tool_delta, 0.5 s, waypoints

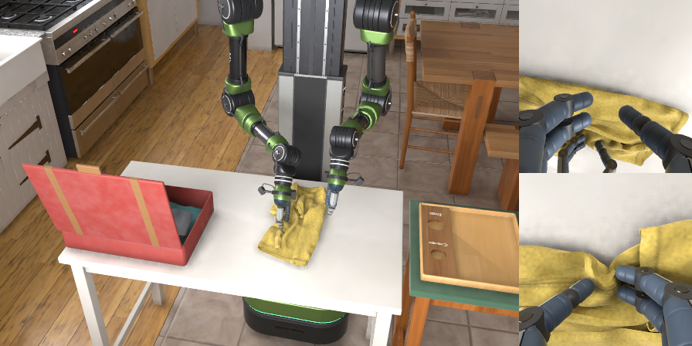R 61 1211 1497, 1 100 0, 24 0 97, 22, tips 0 -20 145, 12 19 147, -12 19 147. L 218 1115 1450, -11 99 3, -15 1 -99, 26, tips 0 22 145, 12 -21 147, -12 -21 147. Base. Camera 1232, -1 56 83, 100 1 0

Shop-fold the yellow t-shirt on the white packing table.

R510500501500501500501t500500501i500500500m500500500 L500500500500500500501t500500500i500500500m500500500
